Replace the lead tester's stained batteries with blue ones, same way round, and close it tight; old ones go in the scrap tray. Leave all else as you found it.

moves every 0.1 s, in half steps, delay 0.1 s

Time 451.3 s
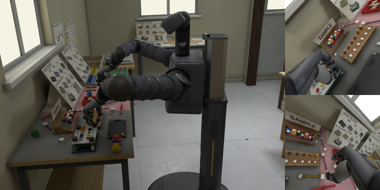C521 R441628621500600500409500541029t515516624i515578626m506543574r490540566l478539560e484584689 L435651553500600498592499461012t515465623i524437625m506439625r490458559l478460554e480580469

Lt502504501i500499500m500498500e506514492
L503506500502500499500t502505501i500497500m500496501
L503504500502482499500t502506501i500496500m500496500e493518501
L503502500502448499500t501506501i500496500m500496500
L501500502503420500500t501505501
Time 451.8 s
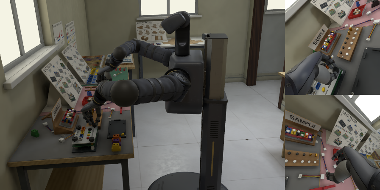C521 R441628621500600500409500541029t515516624i515578625m506543574r490540566l478539560e484585689 L435651553500600499587499450018t516468623i524435625m506436625r490458559l478460554e481584467

L501496504501402502500t500501500
L501496504500392500500m500498500r500501501l500500501
L500498503500390500500t499501500r500502503l500500502e429476600
L498500501500390500500t498499501i500504500m500503500r500501507l501501506
L500502500500390500500t499497501i500505500m500505500r500501506e449494596
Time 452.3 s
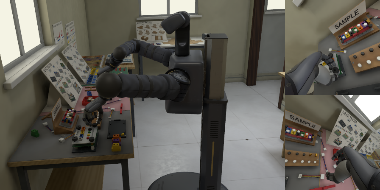C521 R441628621500600500409500541029t515516624i515578625m506543574r490540566l478539560e484585689 L435651553501600500596499527025t517472624i524432625m506433625r490459560l478460554e465580485

L501504502500394500500i500505500e462492583
L501502502498432501500t500499500i500501500m501500500r500500501
L500502500499474498500t501495498i499501499m500501499r500500499l500500499
L500502497502496499500t502492498i499502499r500500497l500500497
L500500497500506500500i500503499m500503499
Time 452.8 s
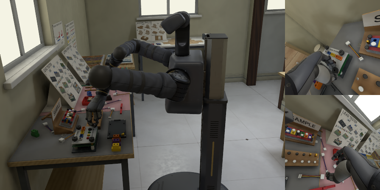C521 R441628621500600500409500541029t515516624i515578625m506543574r490540566l478539560e484585689 L435651554500600500546500589020t514471625i524437625m506436625r490460566l479461560e457579501

L499500498500542500500t501492498i500503499r500500497l501500497
L499502498500584500500r500500497
L500502497500606500500r500500497l501499498
L500500497500610500500l500499498e555502409
L502502499502610499500t498494499r500499498
